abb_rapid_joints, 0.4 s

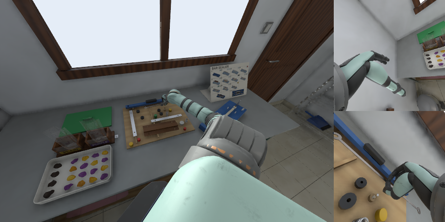R joints 7 51 2 79 43 -52 47, 473 -580 859, 16 -6 -99, 85 -50 16, 0, tips 15 33 90, 16 45 92, 5 37 57. L joints 13 130 20 107 143 -83 55, 388 328 1344, 0 0 -100, -100 0 0, 81, tips 13 10 103, 18 -89 104, 3 -90 105. Torso joints 319. Base. Head -52 44. Camera 71 -65 1450, 40 -57 -72, -79 -62 4
T_ROB_R: MoveAbsJ [6.6,50.6,1.7,79.0,42.8,-52.5,46.6], vmax, fine, tool0;
T_ROB_R: g_MoveTo 0.0;
T_ROB_R: Set_thumb [14.7,32.5,90.3];
T_ROB_R: Set_index [16.2,45.0,91.6];
T_ROB_R: Set_middle [5.1,37.1,57.0];
T_ROB_L: MoveAbsJ [12.7,130.0,20.3,107.0,143.0,-82.7,55.5], vmax, fine, tool0;
T_ROB_L: g_MoveTo 80.6;
T_ROB_L: Set_thumb [12.7,10.4,103.3];
T_ROB_L: Set_index [17.8,-89.1,104.2];
T_ROB_L: Set_middle [3.4,-89.6,105.2];
Set_torso [318.8];
Set_base [0.0,0.0,0.0];
Set_head [-51.9,44.0];

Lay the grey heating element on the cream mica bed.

T_ROB_R: MoveAbsJ [-12.3,60.0,9.1,89.8,56.7,-47.9,39.5], vmax, fine, tool0;
T_ROB_R: Set_thumb [15.4,35.0,88.8];
T_ROB_R: Set_index [16.7,41.6,89.7];
T_ROB_R: Set_middle [5.0,37.0,55.7];
T_ROB_L: MoveAbsJ [12.5,130.0,20.4,106.9,143.0,-82.5,55.3], vmax, fine, tool0;
